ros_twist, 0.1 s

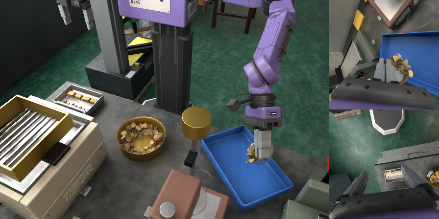R 429 -133 246, 0 0 -100, 0 100 0, 94. L 637 590 110, 58 29 -76, -60 -48 -64, 6. Camera 1101 538 668, -64 -32 -70, -42 91 -3

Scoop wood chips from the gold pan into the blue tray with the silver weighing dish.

right_twist: {linear: {x: 0.000, y: 0.000, z: 0.000}, angular: {x: 0.00, y: 0.00, z: 0.00}}
right_gripper: {position: 0.094}
left_twist: {linear: {x: 0.006, y: -0.048, z: -0.017}, angular: {x: 1.13, y: 0.17, z: -0.32}}
left_gripper: {position: 0.000}
